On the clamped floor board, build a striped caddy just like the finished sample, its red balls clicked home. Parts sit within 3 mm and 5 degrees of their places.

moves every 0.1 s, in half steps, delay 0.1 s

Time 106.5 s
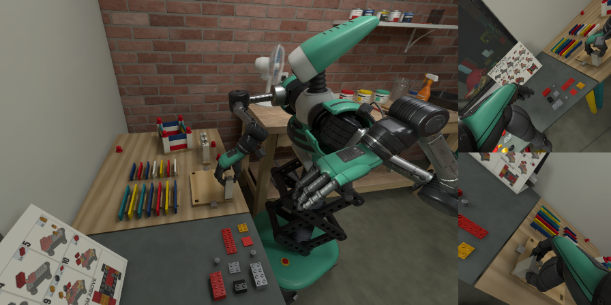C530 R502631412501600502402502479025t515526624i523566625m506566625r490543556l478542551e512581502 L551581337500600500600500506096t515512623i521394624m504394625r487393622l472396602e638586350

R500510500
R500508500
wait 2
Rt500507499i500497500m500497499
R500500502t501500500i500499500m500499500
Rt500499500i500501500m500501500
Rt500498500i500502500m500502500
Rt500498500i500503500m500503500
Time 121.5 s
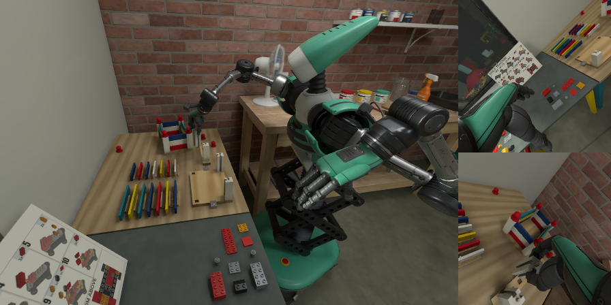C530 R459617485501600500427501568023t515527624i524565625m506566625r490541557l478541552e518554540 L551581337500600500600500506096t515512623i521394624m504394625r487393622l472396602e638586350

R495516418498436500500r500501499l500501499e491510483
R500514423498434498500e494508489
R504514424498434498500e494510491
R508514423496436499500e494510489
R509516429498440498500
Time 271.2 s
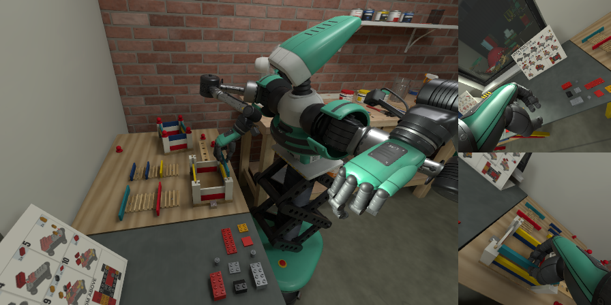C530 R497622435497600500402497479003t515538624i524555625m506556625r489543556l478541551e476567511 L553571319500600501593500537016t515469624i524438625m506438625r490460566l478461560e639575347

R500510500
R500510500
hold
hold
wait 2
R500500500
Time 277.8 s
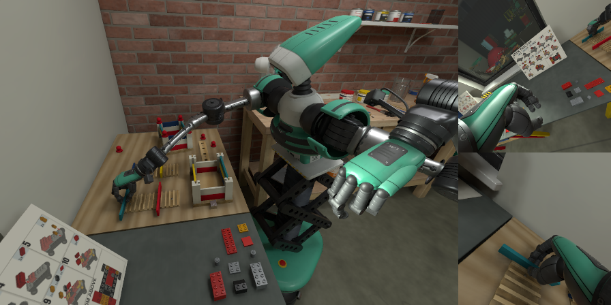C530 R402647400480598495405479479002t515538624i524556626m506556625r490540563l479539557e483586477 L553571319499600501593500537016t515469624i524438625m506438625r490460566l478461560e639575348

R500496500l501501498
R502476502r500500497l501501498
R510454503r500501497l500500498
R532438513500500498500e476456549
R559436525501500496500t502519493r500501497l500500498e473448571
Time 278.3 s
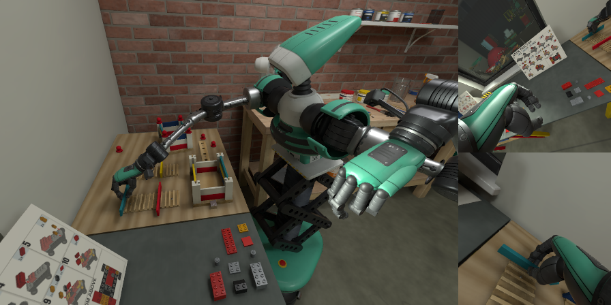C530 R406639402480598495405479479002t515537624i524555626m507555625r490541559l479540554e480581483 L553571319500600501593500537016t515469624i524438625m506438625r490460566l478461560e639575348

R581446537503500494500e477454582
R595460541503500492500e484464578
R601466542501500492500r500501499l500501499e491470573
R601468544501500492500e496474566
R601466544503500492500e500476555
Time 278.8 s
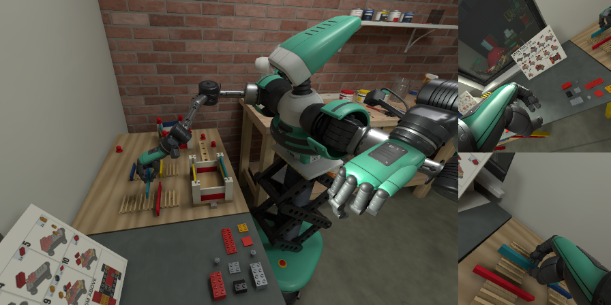C530 R430627413484599496404483479002t515537624i524555626m507555625r490542556l478541552e476571504 L553571319499600501593500537016t515469624i524438625m506438625r490460566l478461560e639575348

R603468542503500490500t503519493m498491496r499501499l500501499e503478549
R603466542503500490500e505476547
R601468542503500492500e504480537
R593470538503500492500e505482533
R582476535503500492500e505488523
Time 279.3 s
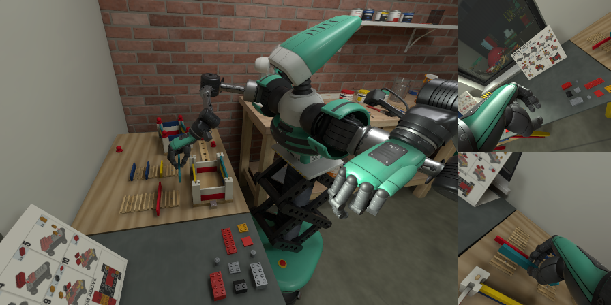C530 R458619424489599498403489478002t515537624i524555626m506555625r490542556l478542551e477565516 L553571319500600501593500537016t515469624i524438625m506438625r490460566l478461560e639575348

R557494525e504492515
R534518515
R516514504501500496500
hold
hold
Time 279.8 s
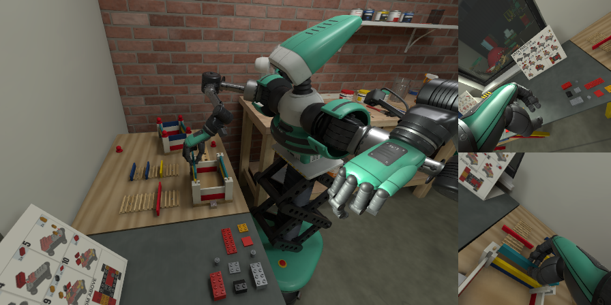C530 R466620428492600498403492478002t515537624i524555626m506555625r490542556l478542551e477565518 L553571319500600501593500537016t515469624i524438625m506438625r490460566l478461560e639575348

R500500500
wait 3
R500502500502500500500
R500504500504498503500
R500508500504498503500
R502508500
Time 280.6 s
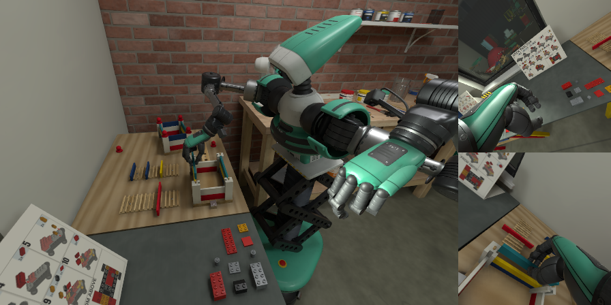C530 R466621428491600500403491477002t515537624i524555626m506555625r490542556l478542551e477565517 L553571319500600501593500537016t515469624i524438625m506438625r490460566l478461560e639575348

R500508500
R500508500
R500508500
R500508500
R500506500
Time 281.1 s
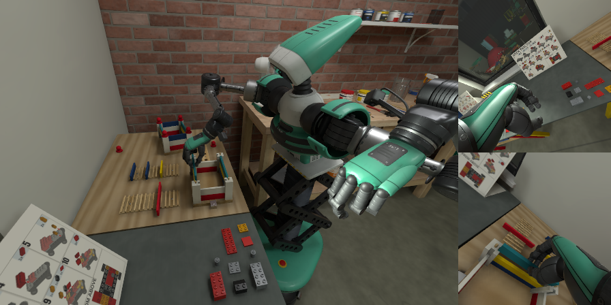C530 R466623428491600500403491477002t515537625i524555626m506555625r490542556l478542551e477566517 L553571319500600501593500537016t515469624i524438625m506438625r490460566l478461560e639575348

hold
hold
hold
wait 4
R502514500502498500500
R502528500
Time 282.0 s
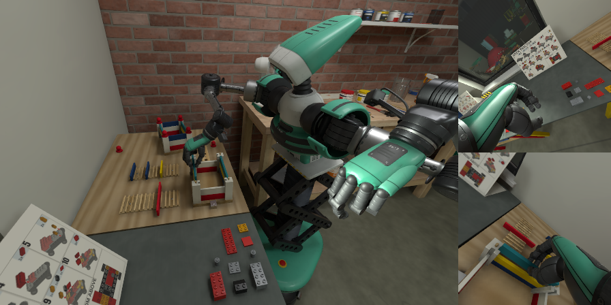C530 R466625428491600501403491477002t515537625i524555626m506555625r490542556l478542551e477567517 L553571319499600501593500537016t515469624i524438625m506438625r490460566l478461560e639575348

R500530500
R500522500
hold
R500502500
R500500500
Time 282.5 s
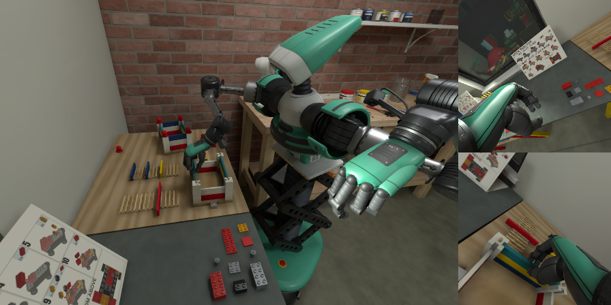C530 R466630428491600501403491476002t515537625i524555626m506555625r490542556l478542551e477570516 L553571319500600501593500537016t515469624i524438625m506438625r490460566l478461560e639575348

hold
R500500500500500498500t502514495i498492497m500494497
Rt500505499i499497499m500498499
R500498500t500499500i500501500m500501500
Rt500499500
Rt500499500i500502500m500502500
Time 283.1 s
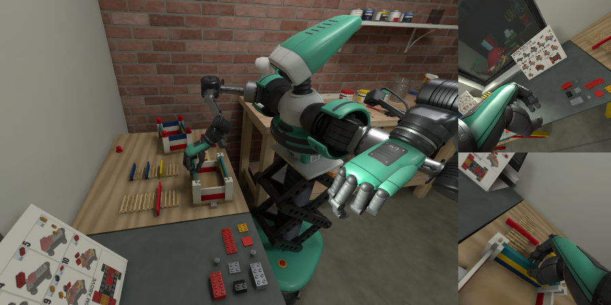C530 R466630428492600501403492476005t515536625i524556626m506556626r490542556l478542551e477570516 L553571319500600501593500537016t515469624i524438625m506438625r490460566l478461560e639575348

Rt500498500i500502500m500502500
R500496500t500495500i500507500m500506500r500499502l500499501
R498474502r501497503
R489452504t500498500i499504500r500498506l501498505e502474510
R459456518500500502500r500499504l501499503e506478529
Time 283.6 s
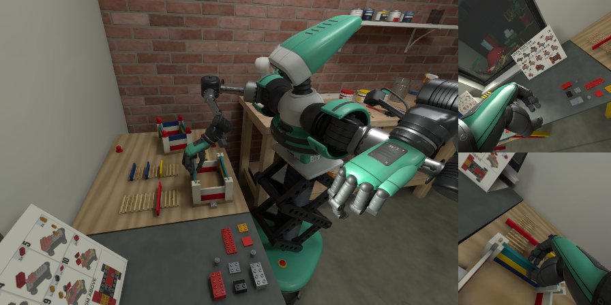C530 R466626428492600501403492476016t515531625i524563626m506562626r490540558l478541552e477567517 L553571319500600501593500537016t515469624i524438625m506438625r490460566l478461560e639575348

R424476533497500504500i500499499r500500503l501499506e511492548
R405506542r500501504e513506550
R398530545497502504500l500499504e511518546
R398544547497502504500r500501503l500500502e510524540
R396544545497502506500r500500502e509522532
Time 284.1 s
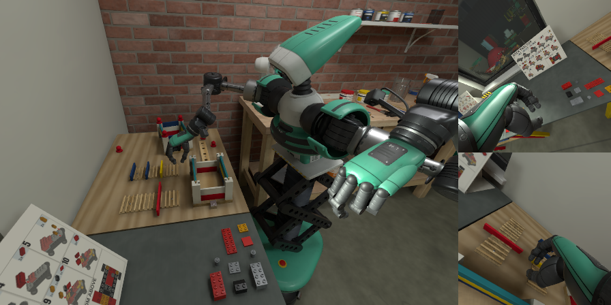C530 R446625436490599500403490477016t515531625i524562625m506563626r490541564l479539558e479568527 L553571320499600500593500537016t515469624i524438625m506438625r490460566l478461560e639575348

R396544545497500506500e507520521
R398542545495500505500e504520513
R404542544e503520509
R413538539e500518500
R433530530e499514496
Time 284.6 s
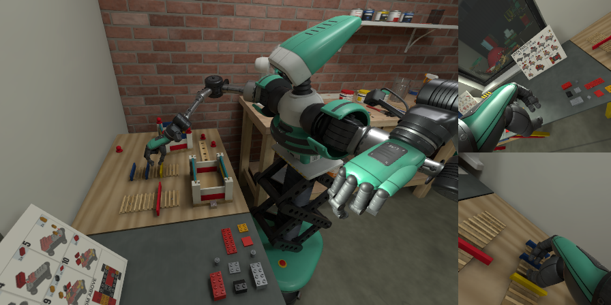C530 R416637449487599497403486478016t515531625i524562625m506563626r490541566l478540559e481574532 L553571320499600500593500537016t515469624i524438625m506438625r490460566l478461560e639575348

R455518519e497508491
R478508509
hold
R500502500500502502500
hold
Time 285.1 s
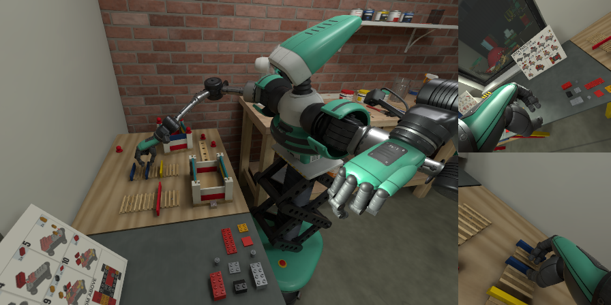C530 R407640452486599497403486478016t515531625i524562625m506563626r490541566l478540559e480575531 L553571319500600501593500537016t515469624i524438625m506438625r490460566l478461560e639575348

hold
hold
hold
R502512500
R502526500500502502500
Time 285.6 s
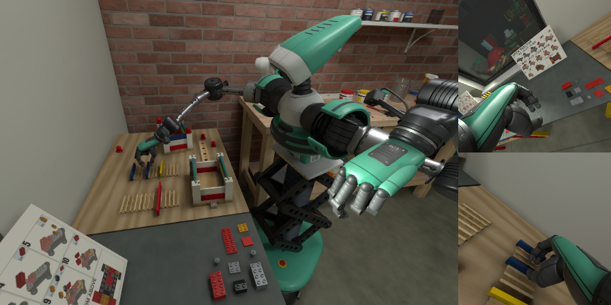C530 R407641452486599497403485479016t515531625i524562625m506563626r490541566l478540559e480575531 L553571319500600501593500537016t515469624i524438625m506438625r490460566l478461560e639575348

R500530500 L500500500
R500526500t500505499i499498500m500496499
R500518500t500507499i500496500m500494499
R500508502
R500502500t500504500i500496500m500496500
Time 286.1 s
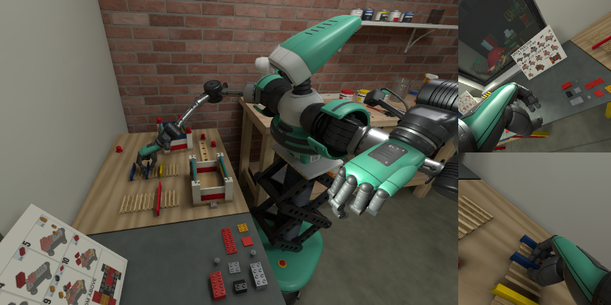C530 R407647452485599497403485480007t515537624i524559625m506558625r490541566l478540559e480578530 L553571319500600501593500537016t515469624i524438625m506438625r490460566l478461560e639575348

Rt500499500i500496500m500501500
Ri500495500
Rt501504498i499499499m500498499
Rt501512496i499497498m500495498r500500498l501500498
Rt502519494i498495498m500492497r500500497
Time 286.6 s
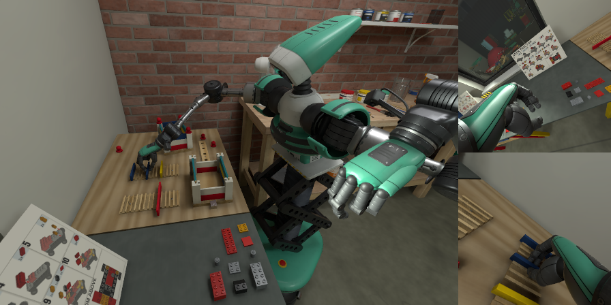C530 R407648452485599497403485480005t515537624i524557625m506557625r490541565l479540559e480578530 L553571319500600501593500537016t515469624i524438625m506438625r490460566l478461560e639575348

Ri498493497m500492497l501500497
Rt502515495r500500497
R500494500i499492497r500500497l500500498
R502474500m499492496l500500498
R506452501500496500500r500500497l500500498
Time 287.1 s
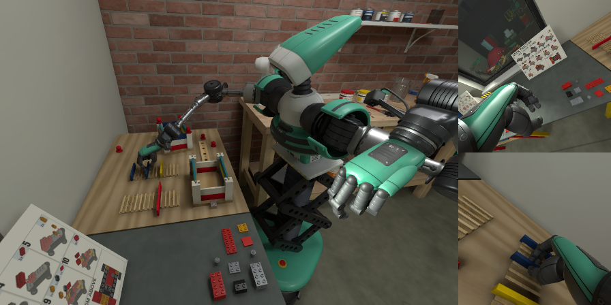C530 R407645452485599497403485480003t515539624i524557625m507557625r490540561l479540555e480578530 L553571319500600501593500537016t515469624i524438625m506438625r490460566l478461560e639575348

R516438498502482500500
R529438496502468498500r500501497l500501498e513466534
R539446496503454496500
R545454497505444497500
R549458495504440499500r500501498l500501498
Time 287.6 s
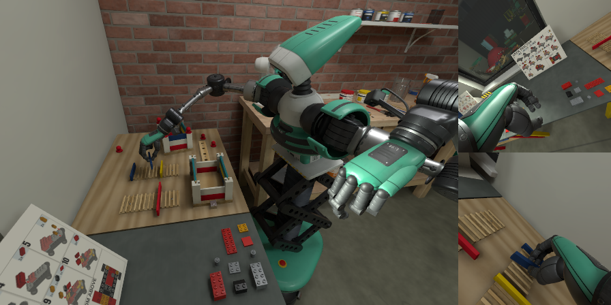C530 R416631451487599495415487449003t515539624i524557625m506557625r490541558l479541553e484571540 L553571319499600501593500537016t515469624i524438625m506438625r490460566l478461560e639575348

R552460494503440496500
R554462494503440496500
R554462494503440496500t501514494r499501499
R555466496503440496500
R557466499503440496500
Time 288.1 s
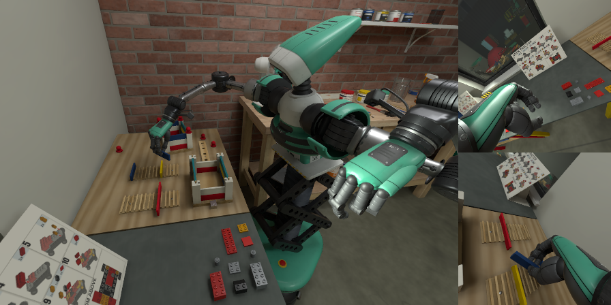C530 R431620450492599493456490411003t515539624i524557625m506557625r490542556l478541551e488569547 L553571319499600501593500537016t515469624i524438625m506438625r490460566l478461560e639575348

R567468500503442496500e507496509
R579466502503448496500
R594466506503456496500
R608468510503462496500
R615472514503464494500
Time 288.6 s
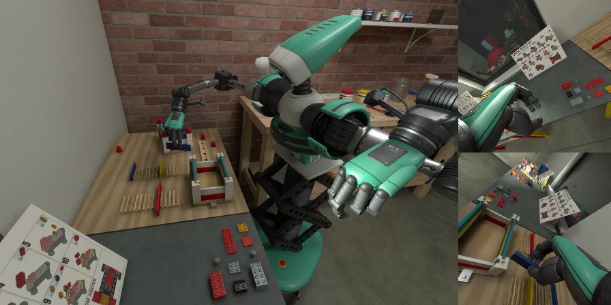C530 R454612451496600493499493400003t515539623i524557625m506557625r490542556l478541551e493569552 L553571319500600501593500537016t515469624i524438625m506438625r490460566l478461560e639575348

R615482516503466494500
R599512515503472496500e523502524
R577540514503478496500e519508521
R545548507501486496500e510510512
R518546503
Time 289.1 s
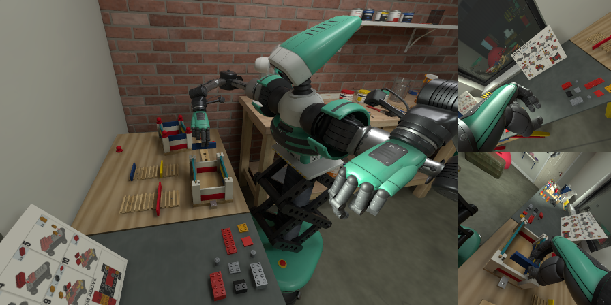C530 R476615455500600495522495402003t515539623i524557625m506557625r490542556l478541551e498569558 L553571319500600501593500537016t515469624i524438625m506438625r490460566l478461560e639575348

R504526501
hold
hold
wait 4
R500502500
R500504500496500501500
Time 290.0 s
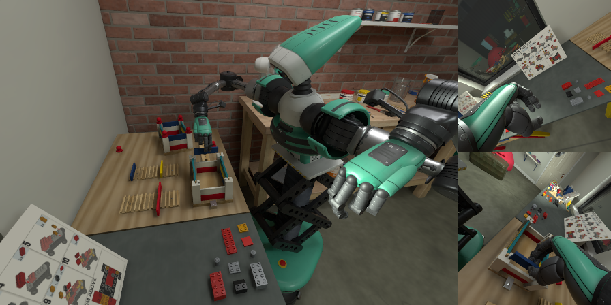C530 R477620455501600495523495403003t515539623i524557625m506557625r490542556l478541551e498571559 L553571319500600501593500537016t515469624i524438625m506438625r490460566l478461560e639575348

R500506500494500501500
R500506502494500501500t500514495m500492496r500501500
R500506500494500501500
R500506500
R500508500
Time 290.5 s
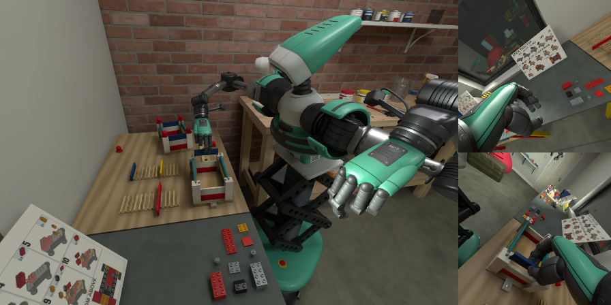C530 R477622455500599490523490403003t515538624i524556625m507557625r490543556l478541551e500572560 L553571319499600501593500537016t515469624i524438625m506438625r490460566l478461560e639575348

R500508500
R500508500
R500508500
R500506500
hold
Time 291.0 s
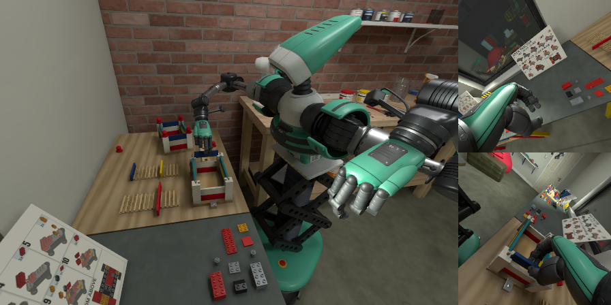C530 R477624455500599490523490403003t515538624i524556625m507557625r490543556l478541551e500573560 L553571319500600501593500537016t515469624i524438625m506438625r490460566l478461560e639575348

hold
R502500500
hold
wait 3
R500514502503500496500
R500528502503500494500
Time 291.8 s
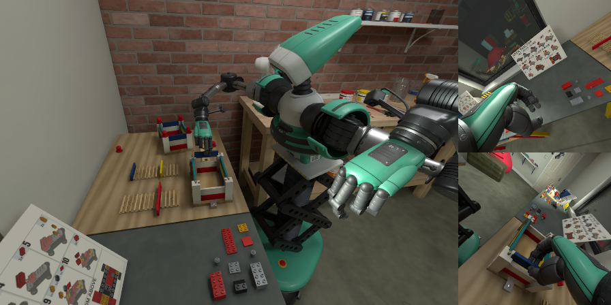C530 R477625455500599490523490403003t515538624i524556625m507557625r490543556l478541551e499573560 L553571319500600501593500537016t515469624i524438625m506438625r490460566l478461560e639575348

R500528500t501514496i498494498m499491496
R500522500
hold
R502504500
hold
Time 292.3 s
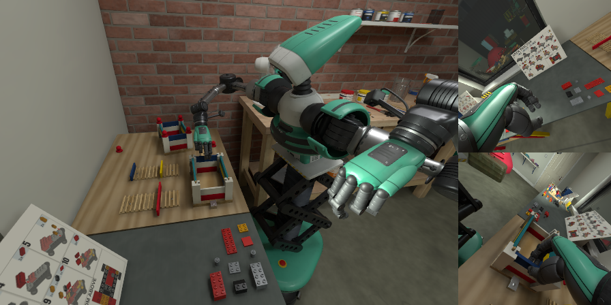C530 R477630455502600491523491403003t515538624i523557625m507556625r490543556l478541551e499574559 L553571319499600501593500537016t515469624i524438625m506438625r490460566l478461560e639575348

hold
R500500500t501511496i499495498m499493497
R500498500t500504499i500498499m500498499
Rt500499500i500501500m500501500
Rt500499500i500501500m500501500
Rt500498500i500502500m500502500
R500496502t500498500i500503500m500502500
R498476502t500496500i500504500m500504500
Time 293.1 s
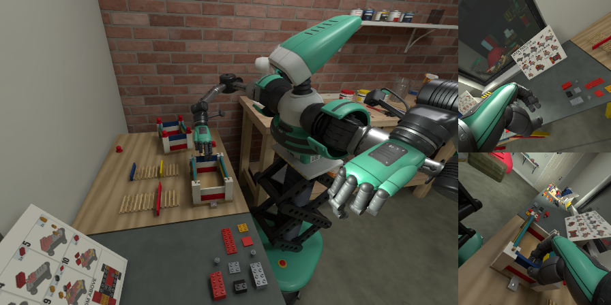C530 R477630455502600491523491403007t515536625i523559625m507558625r490543556l478541551e499574559 L553571319500600501593500537016t515469624i524438625m506438625r490460566l478461560e639575348

R492452499
R472438496500508500500t500497500i500501500r500499501l500499501
R446438494500520500500t500498500r500500503l501498503
R420466492500532500500r500498506l501498505e484484483
R399500489500542500500r500499504e479488479
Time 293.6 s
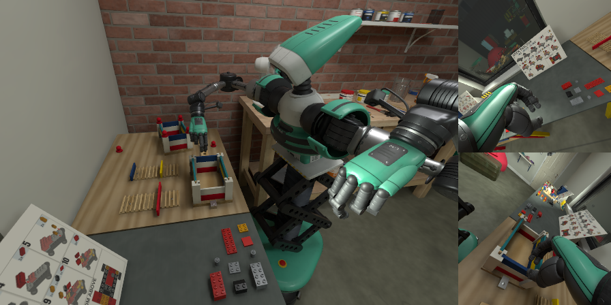C530 R469617454501600491513491401015t515532625i523562625m507562625r490543558l478540553e497571557 L553571319499600501593500537016t515469624i524438625m506438625r490460566l478461560e639575348

R392522490500548502500r500497504
R392530492498550502500r500498504l500500502
R398532494497552504500
R402534495499556504500l500500502
R406536496499558504500r500501502e477494468
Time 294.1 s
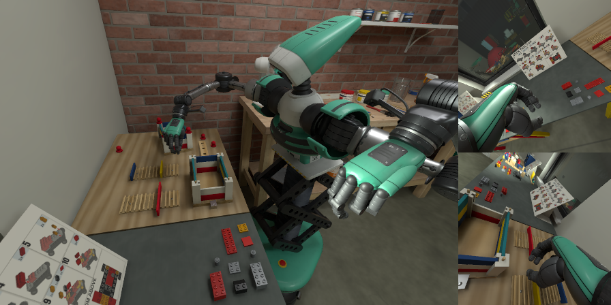C530 R443622452498599490472490404015t515532624i523562625m507562625r490539564l478539557e492571552 L553571319500600500593500537016t515469624i524438625m506438625r490460566l478461560e639575348

R406536496497558504500l500500502e473494462
R404536495497558506500
R406538496499558504500
R406536494499558504500
R406536494499558506500l501500500
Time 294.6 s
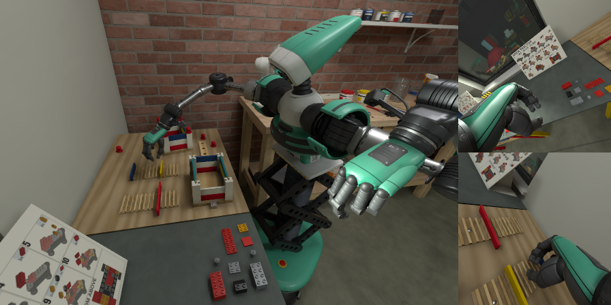C530 R414632450491599492423488437015t515532625i523562625m507562625r490540566l478539559e483572537 L553571319500600500593500537016t515469624i524438625m506438625r490460566l478461560e639575348

R412534495499554506500e471516427
R422530496499550504500e475512423
R440524497499538504500e483516437
R458516498499526504500
R480510501502514502500
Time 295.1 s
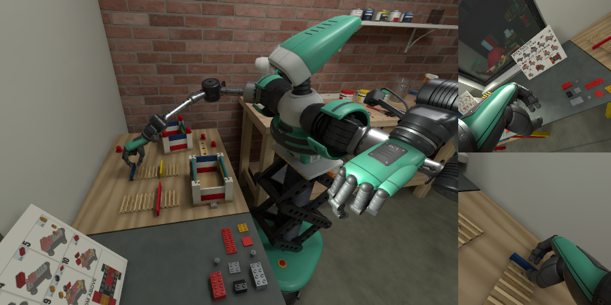C530 R393640449486599496404486475015t515532625i523562625m507562625r490540566l479539559e477576519 L553571319500600501593500537016t515469624i524438625m506438625r490460566l478461560e639575348

hold
R500502500
hold
hold
hold
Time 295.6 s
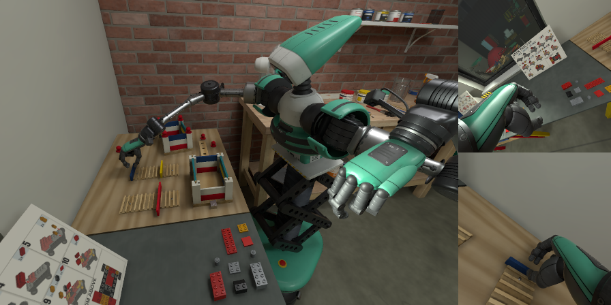C530 R391641449485599497403485479015t515532625i523562625m507562625r490540566l479539559e477576518 L553571319500600501593500537016t515469624i524438625m506438625r490460566l478461560e639575348

hold
R502512500
R502524500
R502528500
R502524500t500503500i500498500m500498500
R502516500t500506500i500496500m500495500
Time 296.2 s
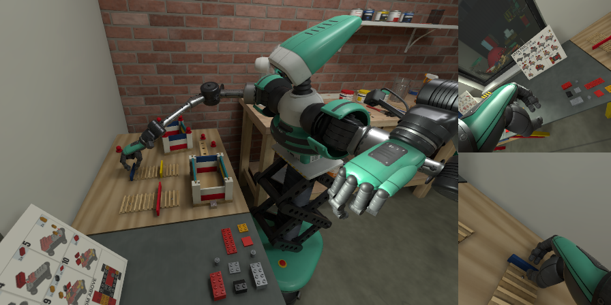C530 R392646449485599497403485479015t515532625i523562625m507562625r490540566l479539559e477579517 L553571319500600501593500537016t515469624i524438625m506438625r490460566l478461560e639575348

R500508500i500496500
Rt500505500i500495500m500495500
Rt500505500i500495500m499495500
Rt500500499i500495500m499500500
R500500502t501507498i500498499m499498499r500500499
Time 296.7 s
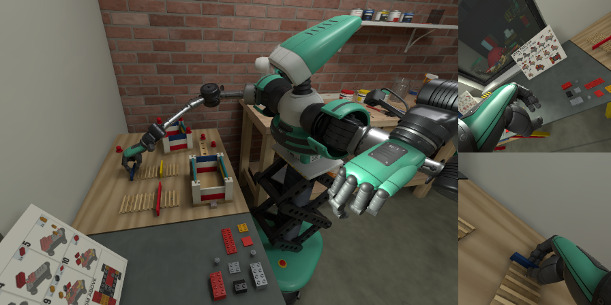C530 R392647449485599497403485479005t515536625i524557626m507557626r490540566l479539559e477579517 L553571319499600501593500537016t515469624i524438625m506438625r490460566l478461560e639575348

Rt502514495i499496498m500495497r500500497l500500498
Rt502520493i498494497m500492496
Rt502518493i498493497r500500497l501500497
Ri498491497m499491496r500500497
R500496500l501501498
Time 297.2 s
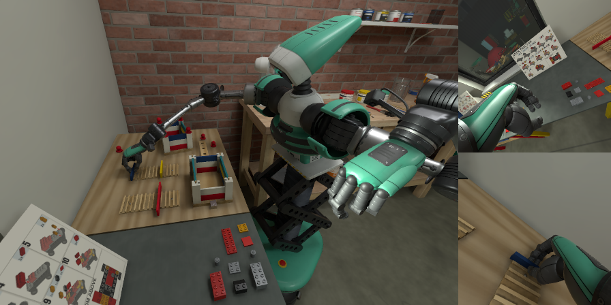C530 R391647449485599497403485479003t515539624i523557625m507557625r490540563l479539557e477579517 L553571319500600501593500537016t515469624i524438625m506438625r490460566l478461560e639575348

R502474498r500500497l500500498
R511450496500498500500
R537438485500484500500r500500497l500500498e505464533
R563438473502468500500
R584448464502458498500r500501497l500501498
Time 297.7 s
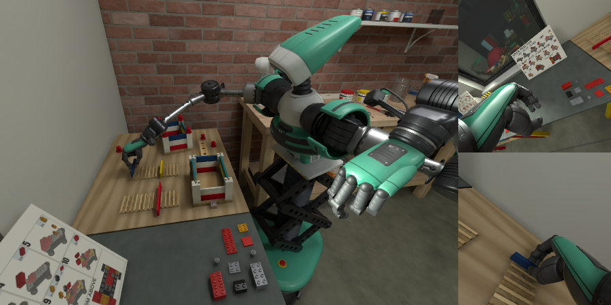C530 R397637447485599496406485471002t515539624i523557626m506557625r490540559l479540554e478573524 L553571319500600501593500537016t515469624i524438625m506438625r490460566l478461560e639575348

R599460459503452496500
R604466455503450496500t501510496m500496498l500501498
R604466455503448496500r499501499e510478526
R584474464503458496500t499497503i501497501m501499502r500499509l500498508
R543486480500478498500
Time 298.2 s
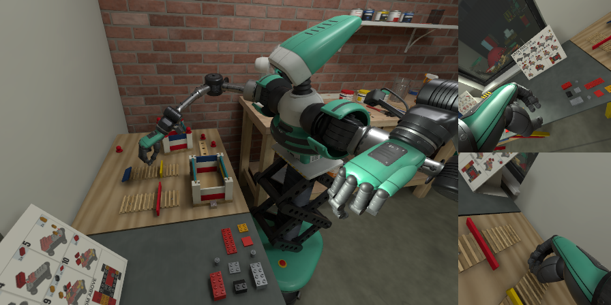C530 R423627436489599493427487433000t515546622i523553625m506552623r490541557l478541551e481568533 L553571319500600501593500537016t515469624i524438625m506438625r490460566l478461560e639575348

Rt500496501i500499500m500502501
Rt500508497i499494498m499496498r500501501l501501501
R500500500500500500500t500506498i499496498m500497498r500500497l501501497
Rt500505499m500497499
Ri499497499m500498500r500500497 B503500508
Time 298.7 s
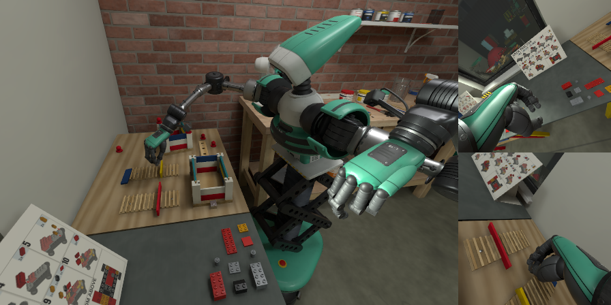C530 R427626434489599493431487429000t515543624i524551625m506551625r490540564l479539558e481568533 L553571319500600501593500537016t515469624i524438625m506438625r490460566l478461560e639575348

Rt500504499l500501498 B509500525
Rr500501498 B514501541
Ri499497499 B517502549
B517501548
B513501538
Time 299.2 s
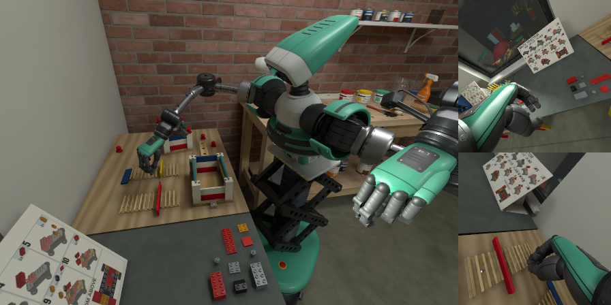C530 R426626415490599492439487422000t515543624i524551626m506551625r490541561l479540555e469568519 L564571314500600500588500547016t515469624i524438625m506438625r490460566l478461560e646575351

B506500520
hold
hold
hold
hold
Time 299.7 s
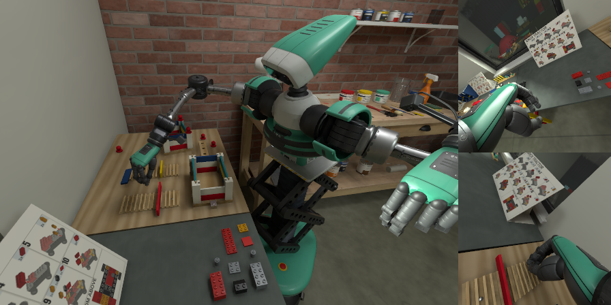C530 R427625402491599491445487418000t515543624i524551626m506551625r491541561l479540555e462568509 L572571312499600500585500553016t515469624i524438625m506438625r490460566l478461560e651575355

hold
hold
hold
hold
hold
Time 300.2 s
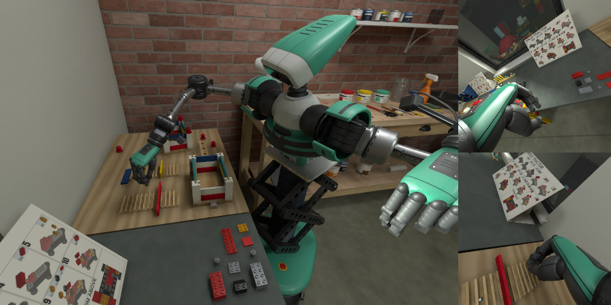C530 R426626402491599491445487418000t515543624i524551626m506551625r491541561l479540555e462568509 L571571312499600500585500553016t515469624i524438625m506438625r490460566l478461560e650575355

hold
R484502516501510498500
R467506535501522498500
R449514557501534496500
R434522570501544496500
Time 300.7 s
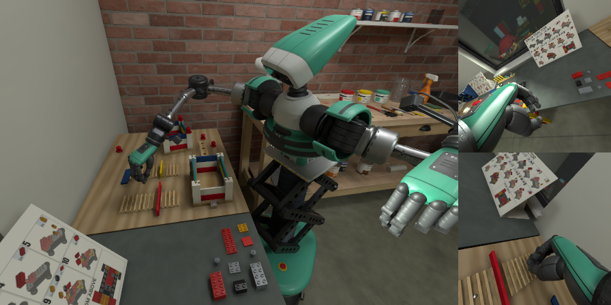C530 R421627407491599492436489424000t515543624i524551626m506551625r491541561l479540555e463568511 L571571312499600500585500553016t515469624i524438625m506438625r490460566l478461560e650575355

R424526580501550496500e506506521
R423528584502552494500e504504514
R420528585504552495500e502506507
R423530583503550497500e498512499
R427528578501540498500e498512499
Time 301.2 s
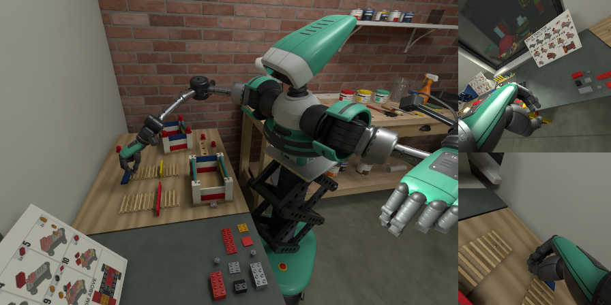C530 R398635432494600498406494466000t515543624i524551626m506551625r491541561l479540555e464571515 L571571312499600500585500553016t515469624i524438625m506438625r490460566l478461560e650575355

R434528570501526498500e500510500
R450522555503514499500
R468516538502504501500
R485510518
hold
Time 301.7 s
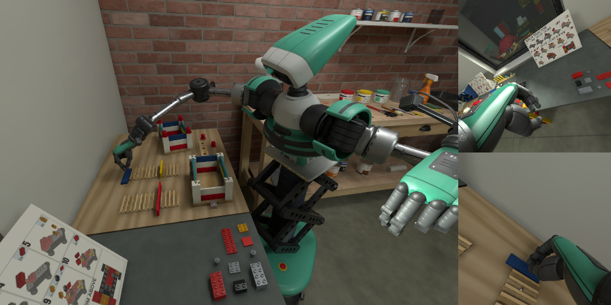C530 R387641444496600499402495478000t515543624i524551626m506551625r491541561l479540555e464573516 L571571312499600500585500553016t515469624i524438625m506438625r490460566l478461560e651575355

hold
hold
R500498500
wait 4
R501498498
hold
hold
